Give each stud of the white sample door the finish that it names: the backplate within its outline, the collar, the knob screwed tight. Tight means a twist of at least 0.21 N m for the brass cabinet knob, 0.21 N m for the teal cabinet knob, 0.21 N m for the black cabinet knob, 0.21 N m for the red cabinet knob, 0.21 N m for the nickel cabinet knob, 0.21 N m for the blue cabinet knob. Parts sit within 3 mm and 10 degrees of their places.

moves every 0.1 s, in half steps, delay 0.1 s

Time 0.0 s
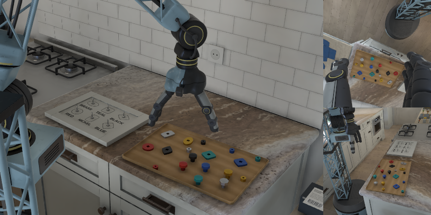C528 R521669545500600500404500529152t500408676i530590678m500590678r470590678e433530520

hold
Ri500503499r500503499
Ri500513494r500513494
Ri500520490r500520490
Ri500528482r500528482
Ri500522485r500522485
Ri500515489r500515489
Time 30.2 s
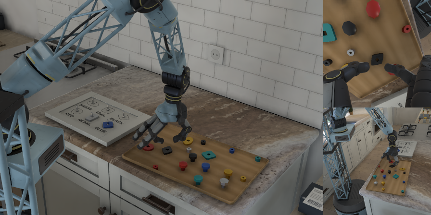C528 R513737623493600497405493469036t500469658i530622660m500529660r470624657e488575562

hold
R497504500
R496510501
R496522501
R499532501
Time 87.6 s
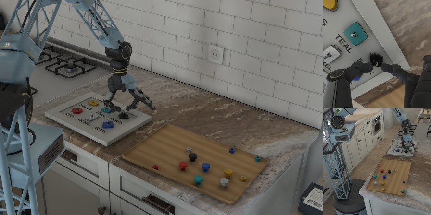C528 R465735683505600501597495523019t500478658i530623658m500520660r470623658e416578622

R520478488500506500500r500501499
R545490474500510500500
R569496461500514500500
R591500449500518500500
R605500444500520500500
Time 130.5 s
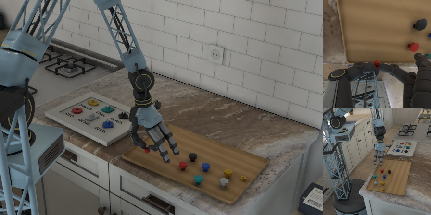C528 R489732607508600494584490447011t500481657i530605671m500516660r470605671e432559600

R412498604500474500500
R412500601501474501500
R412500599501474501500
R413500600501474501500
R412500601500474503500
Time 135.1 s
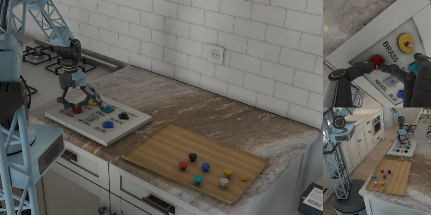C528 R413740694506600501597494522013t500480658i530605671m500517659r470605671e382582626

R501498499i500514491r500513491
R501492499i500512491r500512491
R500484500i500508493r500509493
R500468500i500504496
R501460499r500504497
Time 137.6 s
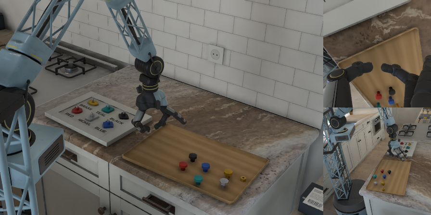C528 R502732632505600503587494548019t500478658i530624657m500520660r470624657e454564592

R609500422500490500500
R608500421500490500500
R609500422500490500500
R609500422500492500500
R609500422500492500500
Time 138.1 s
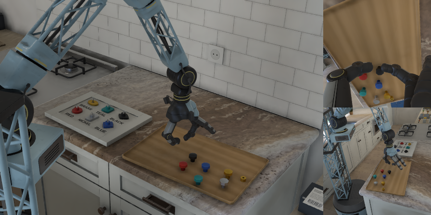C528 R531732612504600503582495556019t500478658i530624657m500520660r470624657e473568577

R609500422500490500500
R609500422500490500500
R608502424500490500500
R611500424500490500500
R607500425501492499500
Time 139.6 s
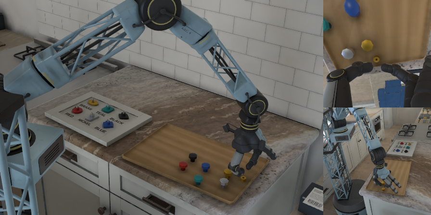C528 R579737578504600504573495568019t500478658i530624657m500520660r470624657e499586553

R500500500
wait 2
R500504500
R499508499
R497518500
R497528500
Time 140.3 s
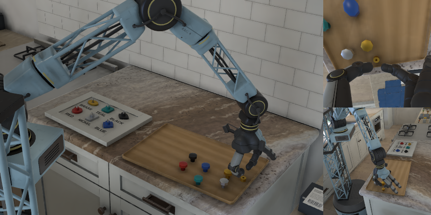C528 R579738578504600504573495568019t500478658i530624657m500520660r470624657e500587553

R499534501
R500532500
R500522500
R500514500
hold
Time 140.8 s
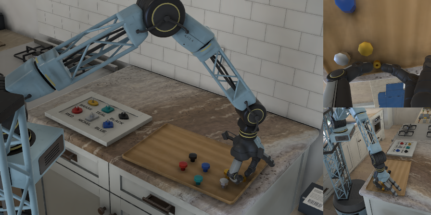C528 R579745578503600504573495568019t500478658i530624657m500520660r470624657e502592554

hold
hold
Rt500502499m500498500
Rt500505499m500495500
Rt500505500
Rm500495500
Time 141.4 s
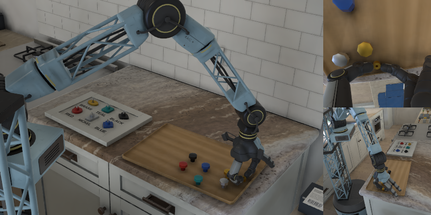C528 R579746579504600504573495568014t500480658i530624657m500517660r470624657e502592554

Rt500500499i500499500m500498499r500499501
Rt500500498i500496503m500496497r500494505
Ri500493506r500493506
R500494500t500503499i500492506m500496498r500492506
R500486500i500492506r500492506
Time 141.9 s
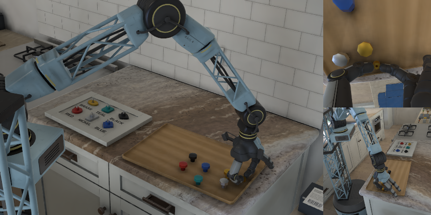C528 R579745579504600504573495568012t500480657i530619662m500515659r470618662e502592554

R500476500i500492506m500498500r500492506
R500470500i500493505r500493505
R500466500i500493505m500497499r500492505
R499468499i500494504
R500476500m500496499
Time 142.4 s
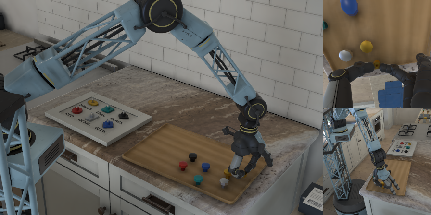C528 R579738578504600504573494568011t500481658i530608670m500516660r470607670e499587553

R500486500
R500494500
hold
hold
hold
R493496507
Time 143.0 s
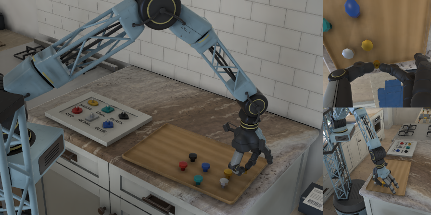C528 R579736578504600504573495568011t500481658i530606671m500515660r470606670e499586553

R483490514
R461480534
R440474553
R419478574
R406484584
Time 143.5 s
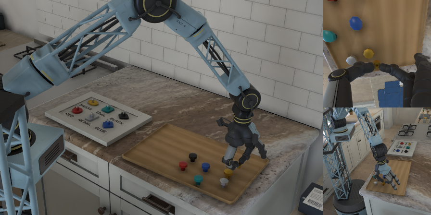C528 R570732586504600504573494568011t500481658i530606671m500515660r470606670e492578559

R401494590
R399496589
R399500589
R402500589
R401500590
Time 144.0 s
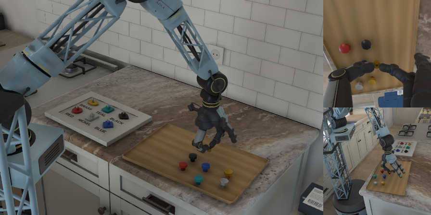C528 R545731609504600504573495568011t500481658i530606671m500515660r470606670e478571574

R401498590
R399498589
R399500589
R402500589
R401500590
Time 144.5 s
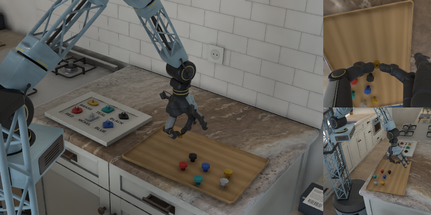C528 R519731632504600504573495568011t500481658i530606671m500515660r470606670e463568589

R401500590
R401500590500498500500
R402500589
R402500589
R399500589
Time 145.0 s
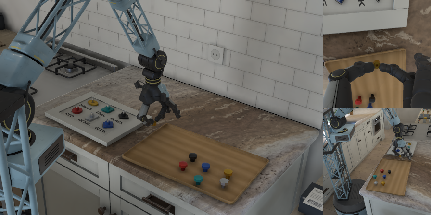C528 R493731654504600503573495568011t500481658i530606671m500515660r470606670e445569603

R401500590
R401500590
R402500589
R401500587
R401500590
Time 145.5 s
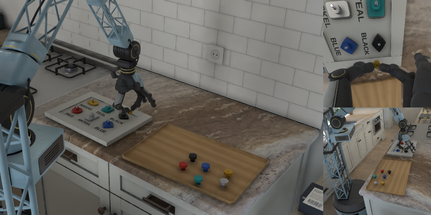C528 R468731677504600503573495568011t500481658i530606671m500515660r470606670e427573615

R399500589
R399500589
R401500590
R403504587
R413508577501500499500
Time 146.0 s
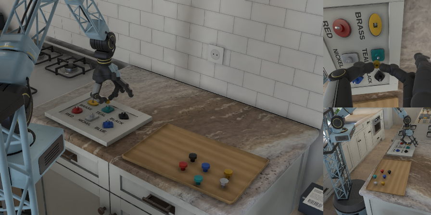C528 R442731700503600503573495568011t500481658i530606671m500515660r470606670e410580624

R429508564
R452506543
R473504524
hold
R496500501
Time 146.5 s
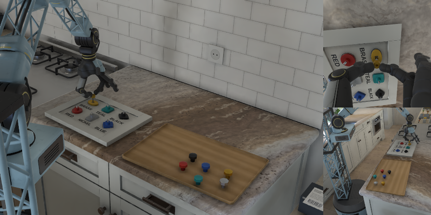C528 R428733712504600503573495568011t500481658i530606671m500515660r470606670e403586629

hold
hold
R501500499
hold
hold
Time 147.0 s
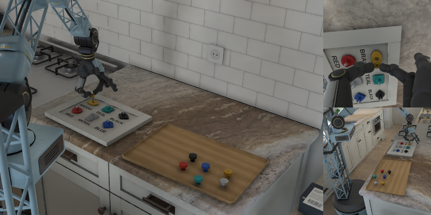C528 R428733712504600504573495568011t500481658i530606671m500515660r470606670e403586629

hold
R501502499
R501506499
R503508500
R501510501
R500510500
R500512500
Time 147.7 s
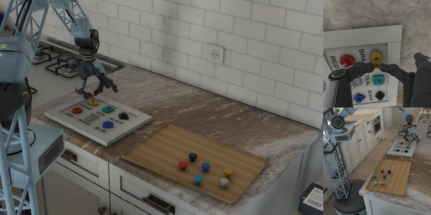C528 R428735712504600504573495568011t500481658i530606671m500515660r470606670e403587629

R500514500
R500516500
R500518500
R501516499
R501512499
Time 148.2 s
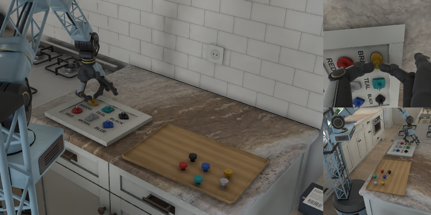C528 R428739712504600504573495568011t500481658i530606671m500515660r470606670e403590631

hold
R499502499
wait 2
Rm500498499
R500500500t500499500m500499500
Rm500501500
hold
Rt500498500m500502500
Rt500498500m500502500
Rt500497500i500509494m500504500r500509494
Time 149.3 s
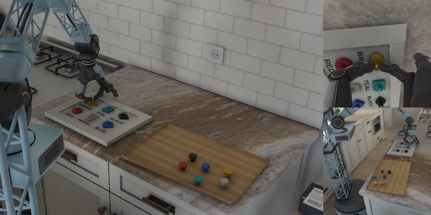C528 R428740712504600504573495568014t500479658i530606671m500517660r470606670e403590631

Ri500514490r500513491
R501498499i500515489r500513491
R501492499i500511492r500510492
R500486500i500506495r500507494
R500474500i500503497r500505496
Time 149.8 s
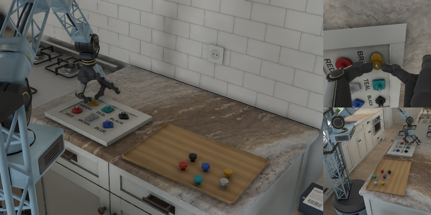C528 R428739712504600504573495568019t500478658i530623659m500520660r470621659e403589631

R500464500i500502498
R500458500i500505496r500502499
R500460500i500503497
R500472500i500503497
R500482500
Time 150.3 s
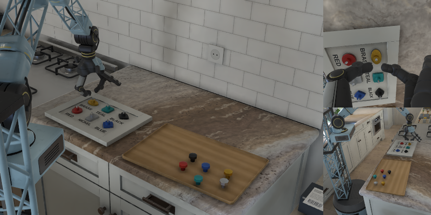C528 R428730712504600504573494568019t500477658i530624658m500520660r470625657e403584627

R500492500
hold
R500500500
hold
Rt500499501m500501500
Rt500490510i500495505m500509508r500494505
Rt500469520i500484513m500532519r500483513
Rt500448520i500473518m500552519r500477516
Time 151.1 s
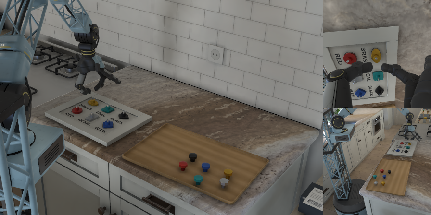C528 R428729712504600504573495568028t500473663i530623659m500525665r470622659e403583627

Rt500443510i500475515m500559509r500475515
Rt500457500i500482509m500541500r500479510
Rt500474496i500489505r500487506
Rt500487497m500508499
Rm500503499
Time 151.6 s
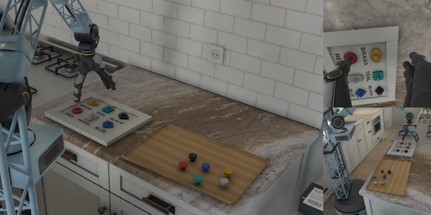C528 R428729712504600504573495568152t500411677i530593677m500588679r470592677e403583627

Rt500501499i500496500m500498499r500497500
R504500496500498500500t500506500i500494500m500493500r500494500
R510500490500494500500t500510500i500491500m500491500r500491500e501496499
R521500479500488500500t500510500i500490500m500490500r500490500
R532498467500482500500t500510500i500490500m500490500r500489500
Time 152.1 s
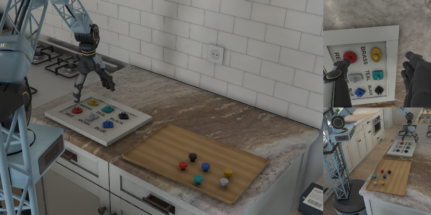C528 R429729711504600504571495570143t500415677i530583678m500582678r470583678e404582626

R546498456500476500500t500508500i500490500m500489500r500489500
R552498450499472501500t500506500i500489500m500489500r500489500
R553500446499470501500t500505500i500489500m500489500r500489500
R552500447500470500500t500506499i500489500m500489500r500489500
R555498447500470500500t500507499i500489500m500489500r500489500
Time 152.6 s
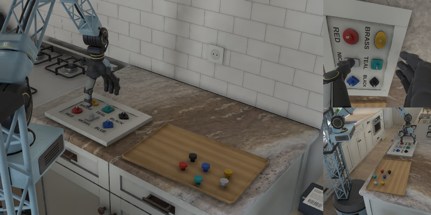C528 R441729699503600505553495585116t500426677i530567678m500566678r470566678e416576620

R555498447500470500500t500508499i500489500m500489500r500489500
R555500447499470501500t500509500i500489500m500489500r500489500
R552500447499470501500t500510500i500489500m500489500r500489500
R552500447500470500500t500510500i500488500m500488500r500488500
R555498447500470500500t500510500i500488500m500488500r500488500
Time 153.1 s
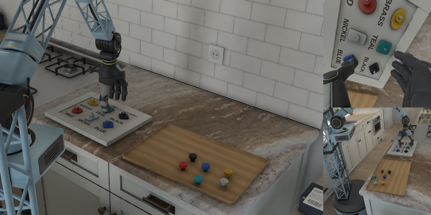C528 R455729686502600505528495596089t500437676i530551678m500550678r470550678e430571613

R553498446500470500500t500510500i500488500m500488500r500488500
R553500446499470501500t500510500i500488500m500488500r500488500
R553500449500470500500t500510500i500488500m500489500r500488500
R553500448501470501500t500511500i500494500m500494500r500494500
R555500447501470501500t500512500i500494500m500496500r500495500
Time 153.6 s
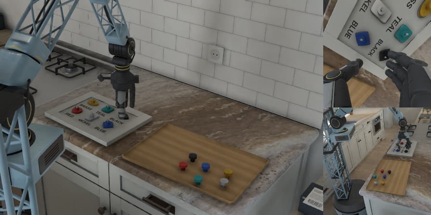C528 R469729673500600506501494600058t500450676i530533678m500533678r470533678e444568603

R553500446499470501500t500512500m500498500
R552500447499470501500t500512500
R553498448500470500500t500502499m500498499r500498499
R555500447500470500500t500503499i500498499m500497499r500497499
R553500446500470500500t500503500i500500499m500499500r500499500
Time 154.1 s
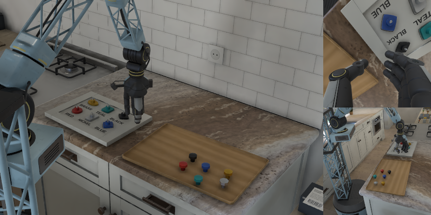C528 R483728659498600506474494596042t500463676i530529678m500529678r470529678e458566592

R552500447499470501500t500502500
R553498448501470501500t500504499i500499500m500499500r500499500
R555500447501470501500t500501500i500501501m500501500r500501500
R553500448500470500500
R552500447499468501500t500503500i500499500m500499500r500499500
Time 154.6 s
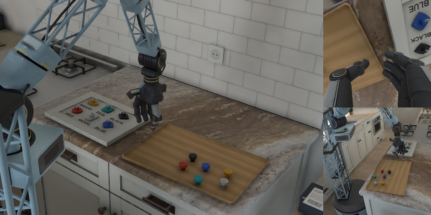C528 R496729646496600506449493586039t500466675i530529678m500529678r470528678e470567579

R553500448500468500500
R555500447501470501500t500501500i500500499m500501500r500501500
R553500449500470500500t500501500i500501500m500501500
R552500450500470500500
R552500447500470500500
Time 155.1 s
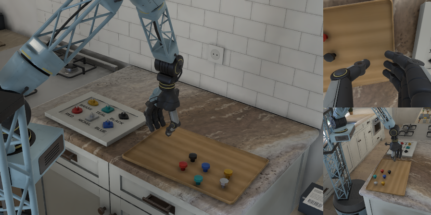C528 R510729633495600504427493568037t500468676i530529678m500529678r470529678e481569566

R553500446500470500500
R553500446500470500500
R552500450500470500500
R553500448501470501500
R553498448501470501500
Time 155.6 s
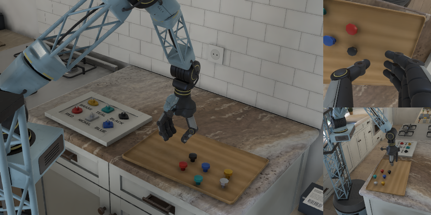C528 R524729619494600503411493546037t500468676i530529678m500529678r470530678e489572553

R552500447499472501500
R546504456500474500500
R536508463500478500500
R524514476500486500500
R513518487500492500500
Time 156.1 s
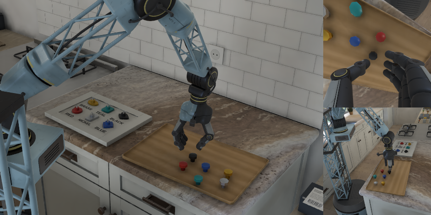C528 R535729607492600502403492524037t500468676i530529678m500529678r470530678e495576543

R503516497
R501510499
hold
hold
hold
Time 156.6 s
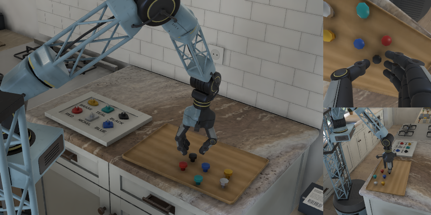C528 R536732607492600502403492522037t500468676i530529678m500529678r470530678e497578543

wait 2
R499502501
R499508501500498500500
R499516501
R499526501500496500500
R500530500
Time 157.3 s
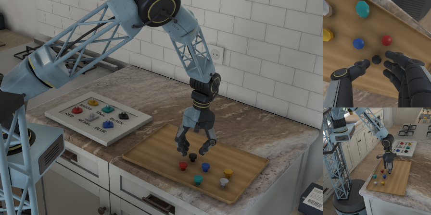C528 R536735607492600501403492521037t500468676i530529678m500529678r470530678e498580544

R500528500
R500520500
R499512499
hold
R500502500
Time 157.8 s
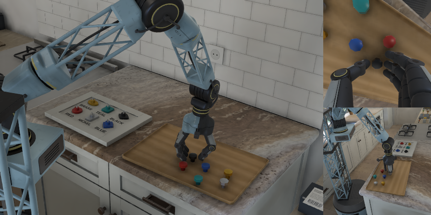C528 R536740607492600501402492520037t500468676i530529678m500529678r470530678e499583545

R500500500
hold
hold
hold
Rt500501500i500499500m500499500r500498500
Rt500504500i500495500m500495500r500495500
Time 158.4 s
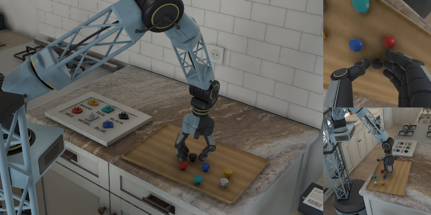C528 R536740607492600501402492520037t500469676i530529678m500529678r470530678e499583545

Rt500508500i500492500m500492500r500492500
Rt500511500i500489500m500489500r500489500
Rt500501500i500501500m500500499r500500499
Rt500503498i500501499m500499498r500501499
Rt500506497i500501499m500496498r500501499
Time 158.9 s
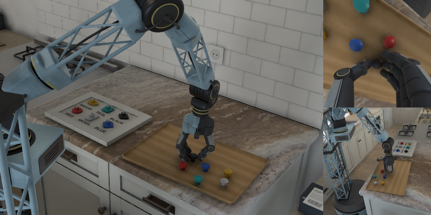C528 R536740607492600501402492520029t500473676i530523678m500526678r470523677e499583545

Rt500508497i500498499
R500498500t500508497i500496499m500493498r500496499
R500494500t500507498m500491498
R500488500
R500478500r500498500
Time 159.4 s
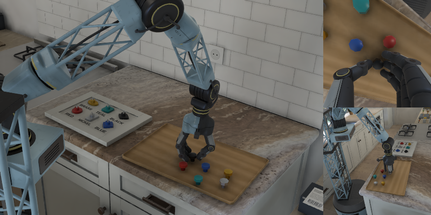C528 R536739607492600501402492520027t500476674i530520677m500526678r470520676e499582545

R500472500i500499500m500490497
R500470500
R500472500t500507498i500499500r500499500
R499478501
R499488501
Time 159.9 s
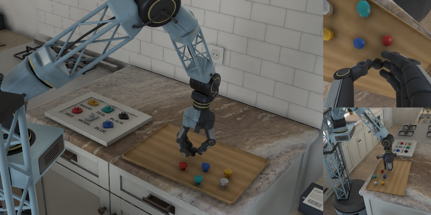C528 R536733607492600502402492520027t500476675i530519676m500526678r470518676e497578543

hold
R500498500
hold
hold
R494496506500496500500
R485490516500490500500
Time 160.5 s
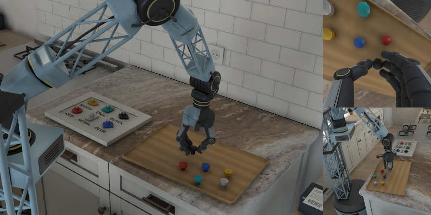C528 R536732607492600501402492519027t500476675i530519676m500526678r470518676e496578543

R465480539500476500500
R447474560500464500500
R429476581499450501500
R418484593499442501500
R412494599499438501500
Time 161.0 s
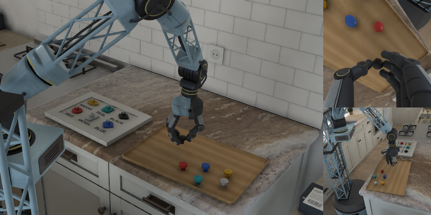C528 R521727623492600498402491485027t500476675i530519676m500526678r470518676e493576551

R412498599500436503500
R411500600500436503500
R411500600500436503500
R409500599500438500500i500499500m500489497
R409500599500438500500
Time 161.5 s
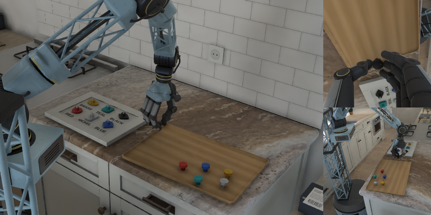C528 R499727648493599493425490434027t500476675i530519676m500526678r470518676e490581568

R409500599500438500500
R412500599499438501500
R412500599499438501500
R412500596500438500500
R419500586501444501500e475538565
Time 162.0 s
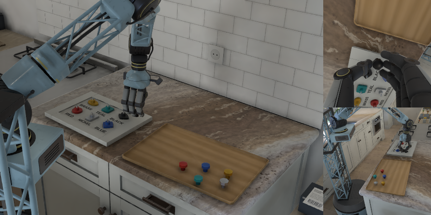C528 R476727673498599489472488405027t500476675i530518676m500526678r470518676e483590588

R433500571500454500500e478534554
R457500547500470500500
R476500527500482500500
R492500509
hold
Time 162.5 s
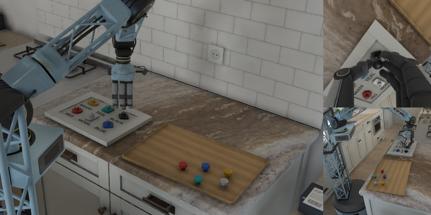C528 R465727684500599488497488401027t500476675i530518676m500526678r470518676e480595597

R500498500
hold
hold
hold
R500502500
R499506499
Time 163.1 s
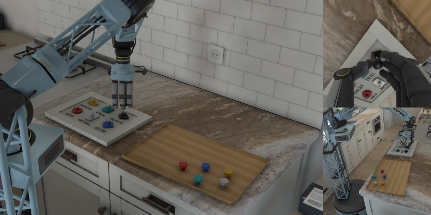C528 R465727684500599488497488401027t500476675i530518676m500526678r470518676e480595597

R499510499
R499510499497500500500
R500510500
R500508500
R500508500
